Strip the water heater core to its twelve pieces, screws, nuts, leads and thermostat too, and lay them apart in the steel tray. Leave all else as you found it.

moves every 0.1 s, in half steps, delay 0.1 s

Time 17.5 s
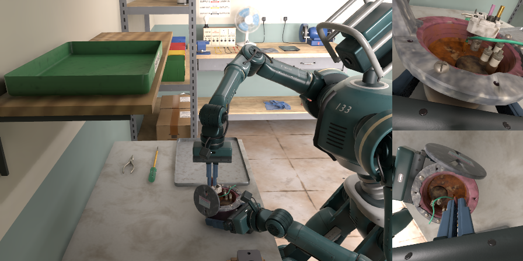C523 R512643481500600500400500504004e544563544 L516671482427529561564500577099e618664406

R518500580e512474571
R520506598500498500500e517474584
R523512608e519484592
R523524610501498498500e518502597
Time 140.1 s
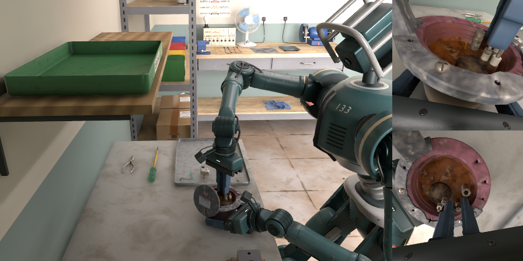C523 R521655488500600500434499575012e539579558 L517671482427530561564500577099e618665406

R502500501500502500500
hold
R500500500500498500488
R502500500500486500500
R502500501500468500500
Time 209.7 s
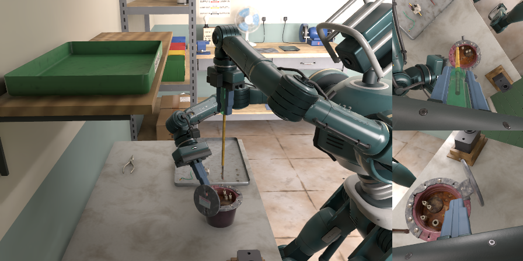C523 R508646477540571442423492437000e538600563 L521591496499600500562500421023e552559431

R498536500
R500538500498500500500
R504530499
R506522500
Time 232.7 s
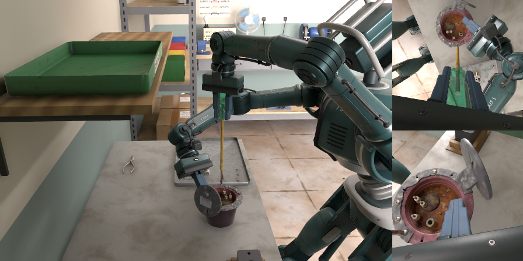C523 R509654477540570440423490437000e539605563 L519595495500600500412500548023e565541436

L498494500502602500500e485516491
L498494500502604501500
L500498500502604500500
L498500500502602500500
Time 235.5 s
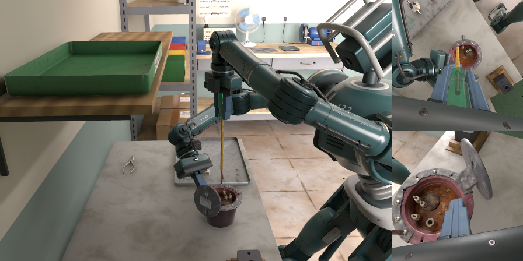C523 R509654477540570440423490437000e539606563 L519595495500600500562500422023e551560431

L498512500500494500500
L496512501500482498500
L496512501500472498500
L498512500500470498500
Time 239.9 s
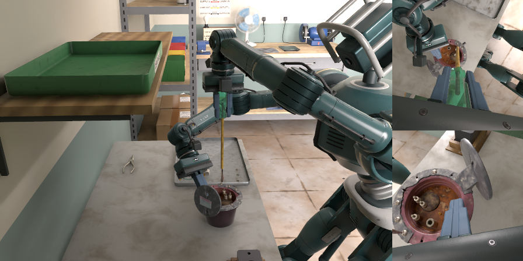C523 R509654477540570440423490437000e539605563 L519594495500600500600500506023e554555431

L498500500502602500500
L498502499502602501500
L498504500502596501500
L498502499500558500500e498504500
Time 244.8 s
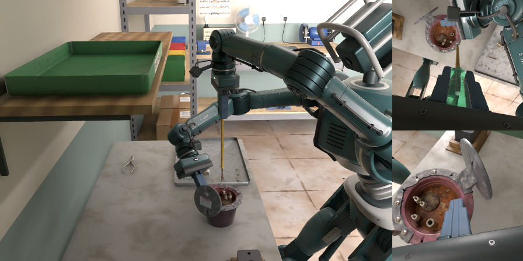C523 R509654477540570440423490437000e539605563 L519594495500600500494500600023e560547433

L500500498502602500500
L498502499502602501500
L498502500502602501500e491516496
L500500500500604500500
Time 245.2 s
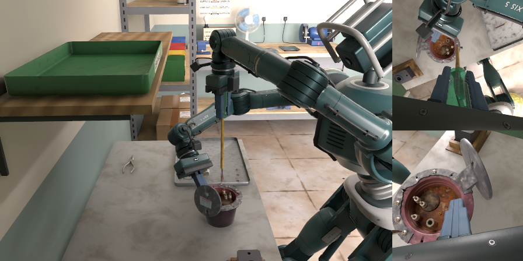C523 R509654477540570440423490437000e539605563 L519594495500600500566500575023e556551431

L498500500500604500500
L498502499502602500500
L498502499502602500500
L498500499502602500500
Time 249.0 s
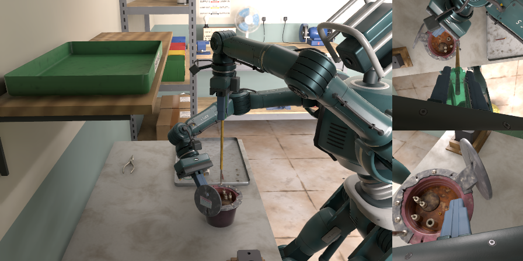C523 R509654477540570440423490437000e539605563 L519595495499600500525500597023e560546432

L499516502499388496500
L499516502499388496500e518480516
L499516502499390496500e519478518
L499516502499396496500
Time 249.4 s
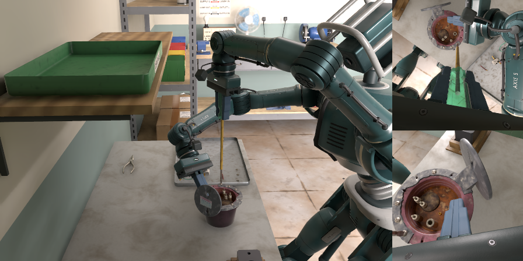C523 R509654477540570440423490437000e539605563 L519595495499600500437500577023e565540436

L499516502500434498500
hold
hold
L498516500501498498500
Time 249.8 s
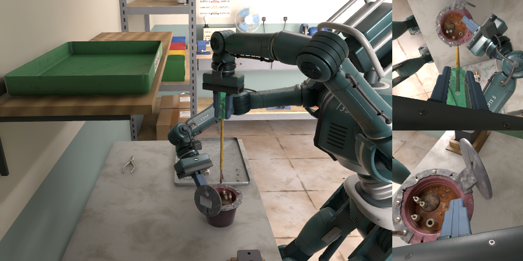C523 R509654477540570440423490437000e539605563 L519595495499600500412500548023e567538438

L498516500501504498500
L498506500501542498500
L500496500501584498500
L500494500501600498500
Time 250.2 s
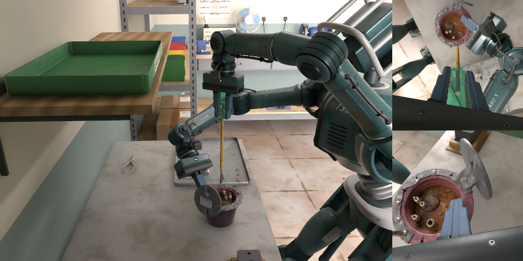C523 R509654477540570440423490437000e539605563 L519595496499600500420500559023e566539437

L500494498502602500500
L498498499502602501500e484518487
L498500499502604501500
L500500500500604500500
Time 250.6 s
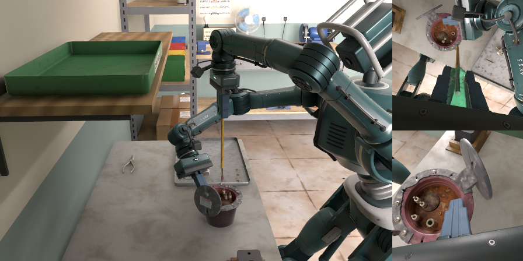C523 R509654477540570440423490437000e539605563 L519594495500600500494500600023e561545433

L500500498500602500500
L498500499502602500500e487518491
L498502499502602500500
L498502499502602500500
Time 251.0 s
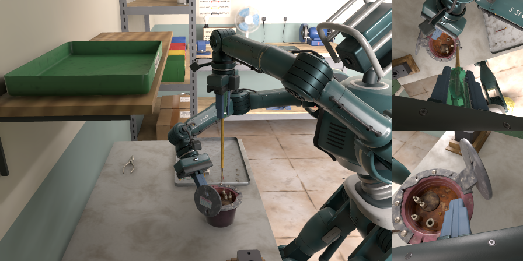C523 R509654477540570440423490437000e539605563 L519593495500600500559500581023e558548432

L498502499502604500500
L498500499502602501500
L498500500502602501500e491514498
L498500500500604500500
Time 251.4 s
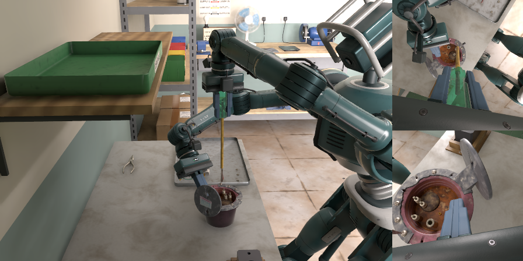C523 R509654477540570440423490437000e539605563 L519594495500600500600500506023e555554430

L496500501500604500500
L496502501502602500500
L498504500502596500500
L498502500500558500500
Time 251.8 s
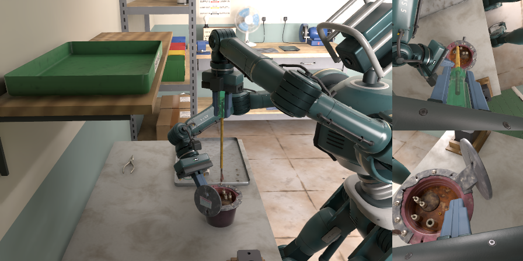C523 R509654477540570440423490437000e539605563 L519594495501600500581500441023e553557431

L498500500500520500500
hold
hold
hold
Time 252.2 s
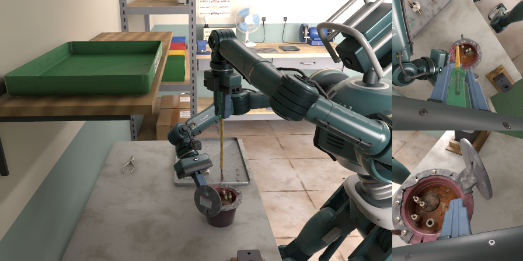C523 R509654477540570440423490437000e539605563 L519594495501600500562500422023e552559431

hold
L498502499
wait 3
L496502501
hold
L498504500
L498506500
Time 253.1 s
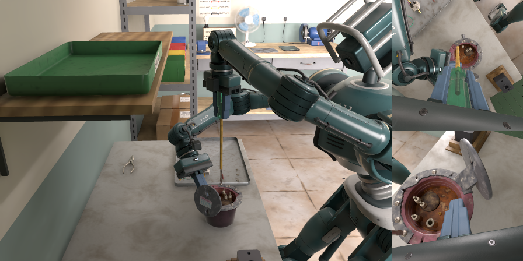C523 R509654477540570440423490437000e539605563 L518594495501600500562500422023e552559431

L498510500
L498512500500498500500
L498512500500488500500e503496495
L498512500500476500500
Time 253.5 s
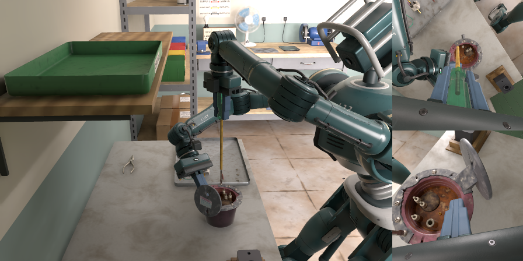C523 R509654477540570440423490437000e539605563 L519595495500600500563500422023e552559431

L498512500500470500500
L498512500500472500500
L496512499500482498500
hold
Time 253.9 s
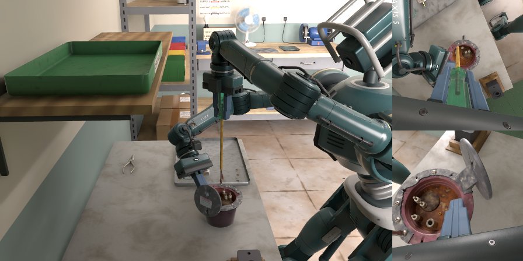C523 R509654477540570440423490437000e539605563 L519595495500600500577500436023e553557431

hold
L498512500
L498512500500492500500
L500514500500452500500
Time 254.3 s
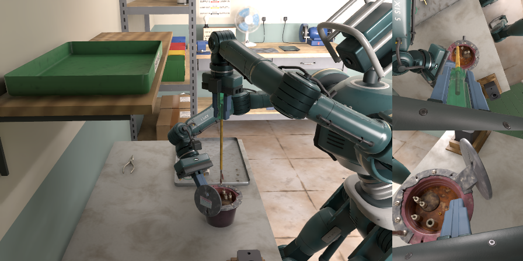C523 R509654477540570440423490437000e539605563 L519595495500600500578500438023e553557431

L500514500500410498500
L498516500498392499500
L498516500498388499500
L498516500500386498500e513482501
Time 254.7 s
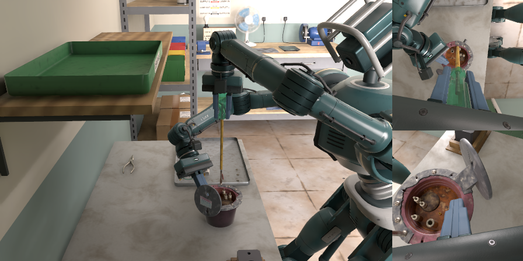C523 R509654477540570440423490437000e539605563 L519595495500600500600500498023e555554431

L500516500500386498500e515480500
L500518502500388498500e511482503
L499518502499388496500e512482505
L499518502499386496500
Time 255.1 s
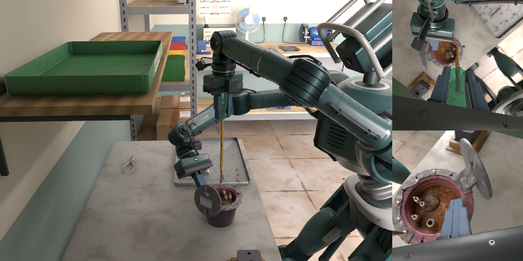C523 R509654477540570440423490437000e539606563 L519595495499600500576500566023e557550431

L499518502499386496500
L499518502500388498500
L499518502500388498500
L497518503499386496500
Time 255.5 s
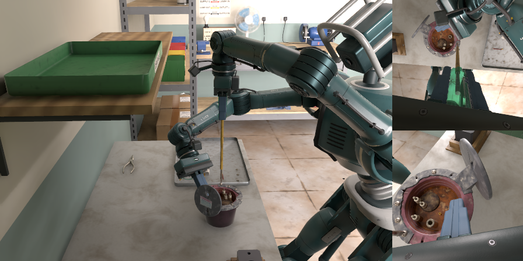C523 R509654477540570440423490437000e539606563 L519595495499600500501500600023e561545433

L497518503499386496500
L497518503500388498500e519478518
L497518503500396498500e519478518
L497518503500432498500
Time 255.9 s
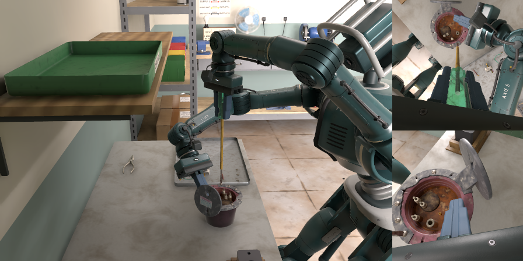C523 R509654477540570440423490437000e539606563 L519595495500600500426500568023e565541436

hold
hold
hold
L498506500501542498500
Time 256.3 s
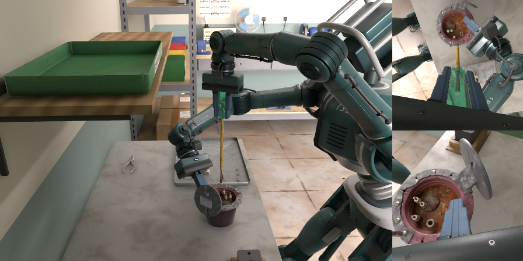C523 R509654477540570440423490437000e539605563 L519594496500600499410500544023e566539438

L498496500502588500500
L500494500502602500500
L500496498502602500500
L500498498502602500500
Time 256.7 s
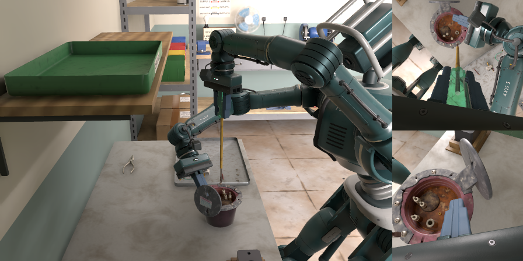C523 R509654477540570440423490437000e539605563 L519594496500600500444500583023e564542436

L498500499502602500500e487516489
L500502498502602500500
L500500498502602501500
L498500499502604501500
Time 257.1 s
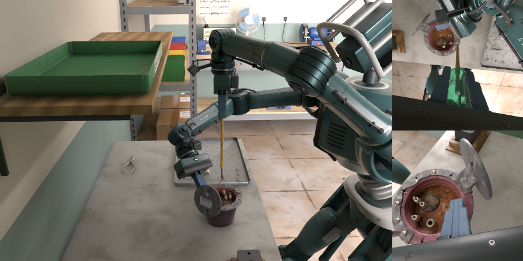C523 R509654477540570440423490437000e539605563 L519594495501600500518500598023e560546433

L498500499500604500500
L498502499500602500500
L498502500502602500500e491516496
L498500499502604500500
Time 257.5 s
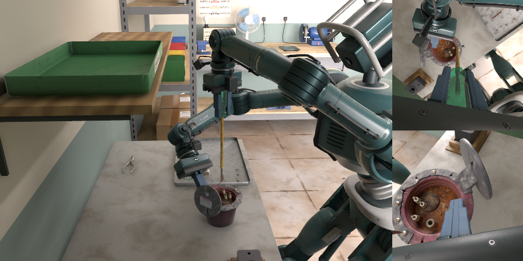C523 R509654477540570440423490437000e539605563 L519594495500600500583500556023e556551432

L496500501502604501500
L496502499502602500500
L498502499500602500500
L498502500500602502500
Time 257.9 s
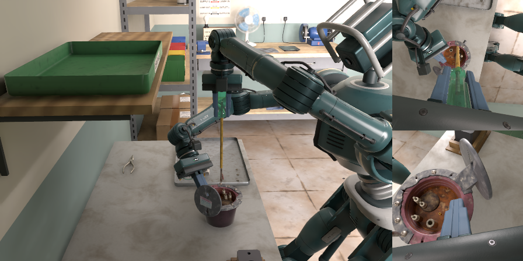C523 R509654477540570440423490437000e539605563 L519594495501600500598499481023e554555431

L499502502502596500500e494512501
L498500500500560500500
L498502500500520500500
hold
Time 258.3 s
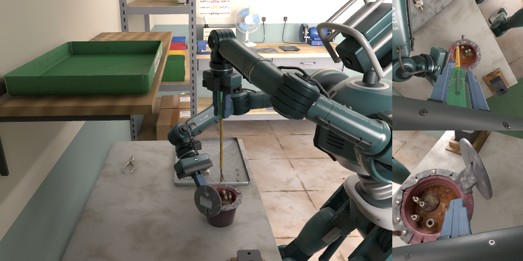C523 R509654477540569440423490437000e539605563 L518594495500600500567500426023e553558431

hold
hold
L498502500
L498504500
L500506500
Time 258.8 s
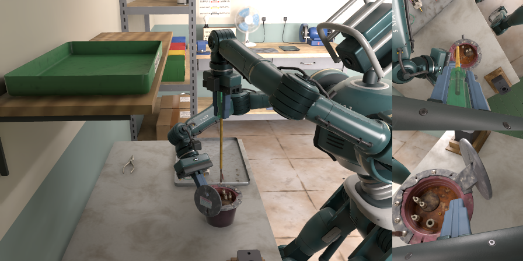C523 R509654477540570440423490437000e539605563 L518594495500600500566500425023e552558431

L500510498
L498512499
L498512499500488500500
L498512500498476499500
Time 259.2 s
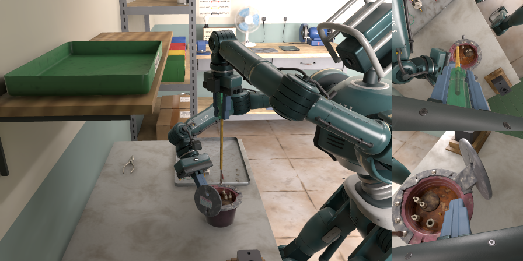C523 R509654477540570440423490437000e539605563 L519595495500600500567500426023e552558431

L498512500498470499500
L498512499500472498500
L498512499500482498500
hold
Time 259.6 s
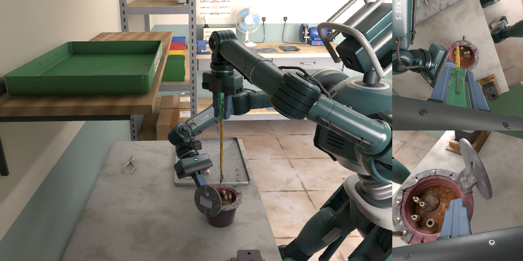C523 R509654477540570440423490437000e539605563 L519595495500600500580500440023e553558431

hold
hold
L496512499500516498500
L496514499500530500500
L498520499500522500500
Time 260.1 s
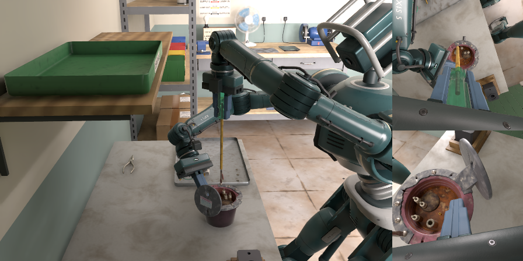C523 R509654477540570440423490437000e539605563 L519595495500600500578500437023e553558431

L498526499
L496534501
L496540501498502499500
L494546501
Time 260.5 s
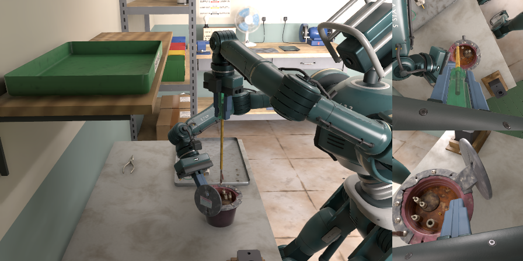C523 R509654477540570440423490437000e539605563 L519595495499600501572501430023e552558430

L494550500
L494550500499494496500
L493550498499486496500
hold
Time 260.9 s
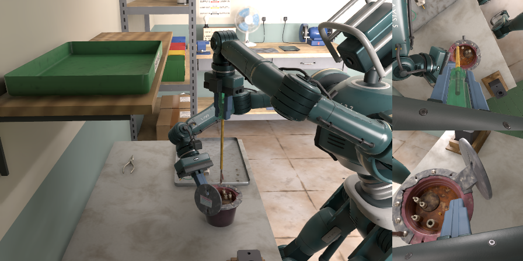C523 R509654477539570440423490437000e539605563 L519595495499600501572501431023e552559430

L494550500497496497500
hold
hold
L491550498497490497500
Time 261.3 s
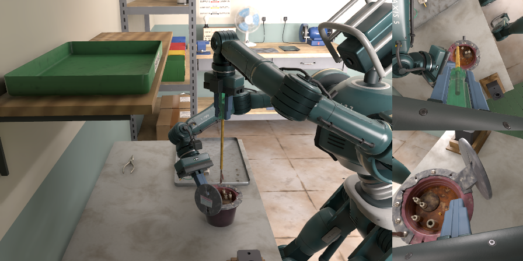C523 R509654477540570440423490437000e539605563 L519595495499600501575502434023e552558430

L493550498497484497500
L494550500497480497500
L494550500497480497500
L492550500497480495500
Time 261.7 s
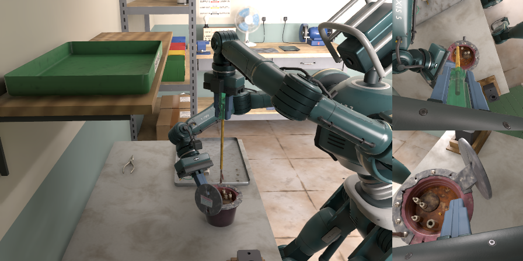C523 R509654477540570440423490437000e539605563 L519595495499600501581502441023e553558430

L491550498497480495500
L494550500497480497500
L496550499497480497500
L493550498497480497500
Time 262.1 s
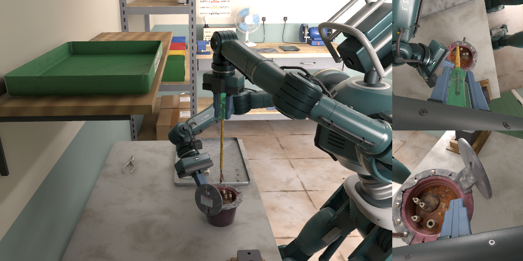C523 R509654477540570441423490437000e539605563 L519595495499600501589502455023e553557430

L493550498497482495500
hold
hold
L494546500497500497500
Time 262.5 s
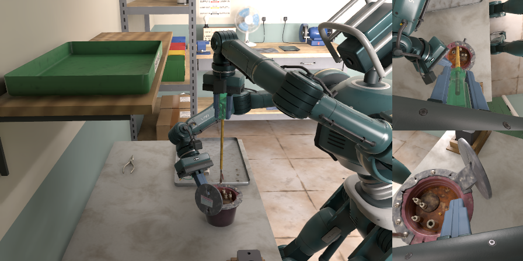C523 R509654477540570441423490437000e539605563 L519595495499600501593502464023e553557430

L494542500
L494538500
L494534500
L494534500499512496500
L496534499499522496500
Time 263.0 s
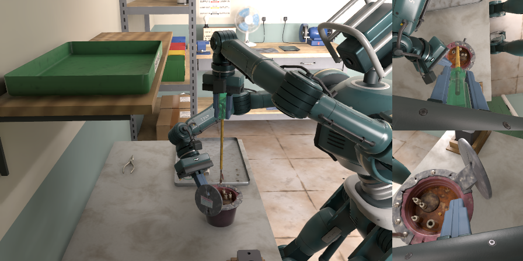C523 R509654477540570440423490437000e539606563 L519595495499600501593501463023e553557430

L496534499500526498500
L496534499500528498500e493510498
L494534500497530497500
L494534500497528497500
